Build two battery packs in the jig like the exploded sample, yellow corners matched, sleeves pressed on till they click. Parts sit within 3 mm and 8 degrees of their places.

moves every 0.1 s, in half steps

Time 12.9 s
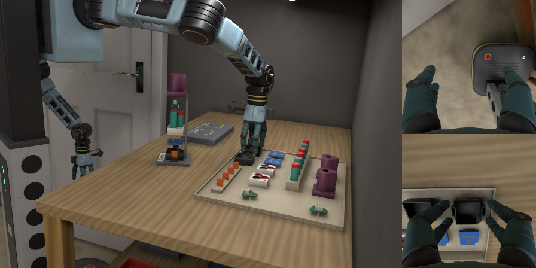C516 R548590517500600500538500592063t519460631i519540631m481540631r481461631e503500466 L384666606500600500564500423112t519566631i519434631m481434631r481566631e338550611

R497504500t500505500i500491500m500491500r500509500
R497502500t500505500i500495500m500495500r500505500
Ri500495500m500495500r500505500
Rt500505500i500495500m500495500r500505500
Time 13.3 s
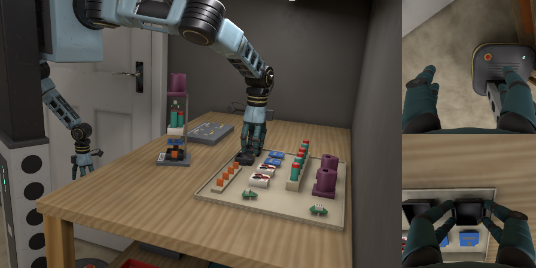C516 R548591517500600500538500592050t519466631i519533631m481533631r481467631e503500466 L384666606500600500564500423112t519566631i519434631m481434631r481566631e338550611

R497496500t500502500i500499500m500499500r500501500
R496482501t500504499i500493499m500493499r500507499
R494464505t500508498i500487497m500487497r500514497
R476446522t500511498i500482496m500482496r500518496
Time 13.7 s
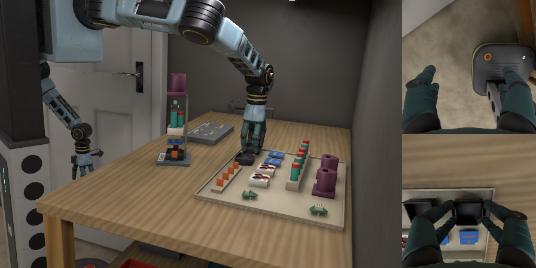C516 R547589517500600500538500592047t519469631i519532631m481532631r481469631e502499466 L384666606500600500564500423112t519566631i519434631m481434631r481566631e338551611

R454436542
R424444569e504484505
R405460589500498500500e511484520
R391478601
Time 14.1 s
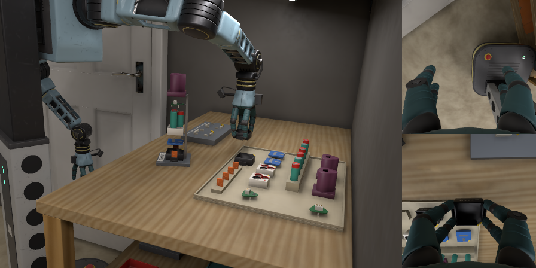C516 R538580527500600500538500592046t519469631i519531631m481531631r481469631e502496465 L384666606500600500564500423112t519566631i519434631m481434631r481566631e338550611

R386490607
R386496607
R389500602
R402506589
